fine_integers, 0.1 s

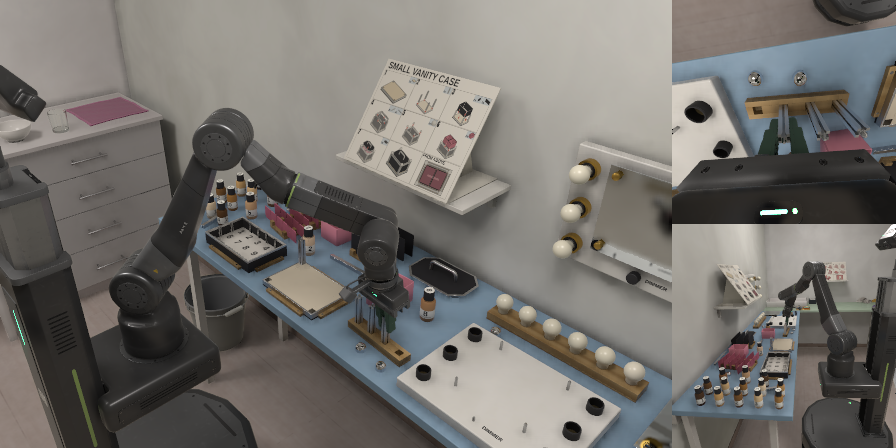R 391 -470 70, 17 -1 -99, 8 100 1, 14. Base. Camera -386 -1127 908, 60 63 -50, 73 -69 0
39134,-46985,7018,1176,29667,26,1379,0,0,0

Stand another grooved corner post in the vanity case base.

39114,-46960,8371,1171,29659,-2,0,0,1,-1
